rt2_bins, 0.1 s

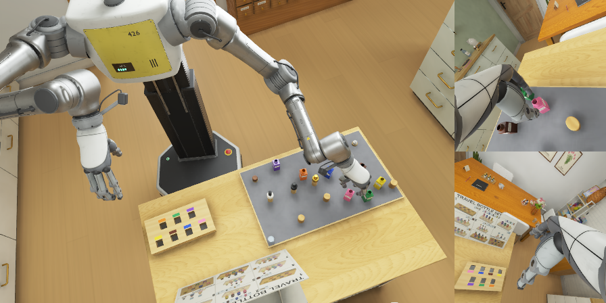R 562 11 548, 0 0 -100, 100 0 0, 104, tips 9 -10 133, 25 112 135, 7 113 135, -11 113 131. L 486 700 90, -1 0 -100, -61 -79 1, 22, tips 14 -24 134, 16 -77 136, 7 -48 80, -11 -43 71. Base. Camera 951 365 1253, -51 -9 -86, 5 99 -13

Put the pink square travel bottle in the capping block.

0 128 128 128 128 128 128 0 128 128 128 128 128 128 128 128 128 128 128 128 128 128 122 128 128 128 201 128 128 128 128 128 128 128 128 128 128 128 128 128 128 128
